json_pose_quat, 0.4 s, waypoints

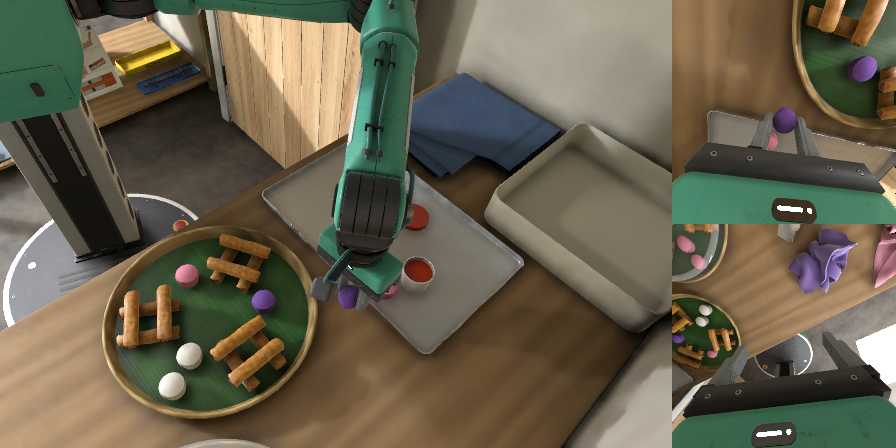R 568 -107 1052, 0 0 -100, 0 -100 0, 110. L 591 434 847, 0 0 -100, -91 -41 1, 32. Base. Camera 889 240 1475, -54 28 -79, 38 92 6
{"right": {"position": [0.568, -0.107, 1.052], "rotation": [0.001, 1.000, 0.000, -0.001], "gripper": 0.110}, "left": {"position": [0.591, 0.434, 0.847], "rotation": [0.003, 0.839, -0.544, 0.000], "gripper": 0.032}, "base": [0.000, 0.000, 0.000]}

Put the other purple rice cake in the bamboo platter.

{"right": {"rotation": [0.001, 1.000, 0.000, 0.000]}, "left": {"position": [0.558, 0.388, 0.843], "rotation": [0.002, 0.747, -0.665, 0.000], "gripper": 0.031}}
